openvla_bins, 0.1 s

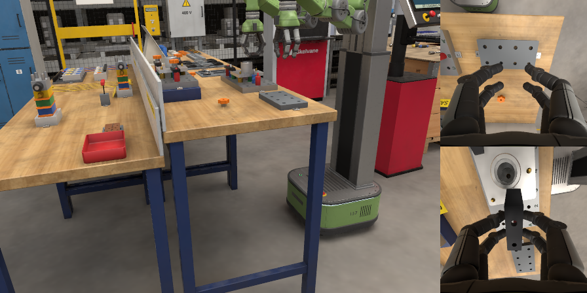R 149 -424 1568, 4 93 37, 99 -9 11, 23, tips 18 -18 146, 18 21 146, -18 20 146, -18 -19 146. L 242 -342 1264, 3 93 37, 27 35 -90, 36, tips 19 26 147, 18 -26 147, -18 -26 147, -18 26 147. Base. Camera 1225, -4 -93 -37

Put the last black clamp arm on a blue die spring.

130 139 127 128 120 125 17 128 128 128 128 128 128 128 128 128 128 128 128 128 128 128 128 128 128 73 128 128 128 128 128 128 128 128 128 128 128 128 128 128 128
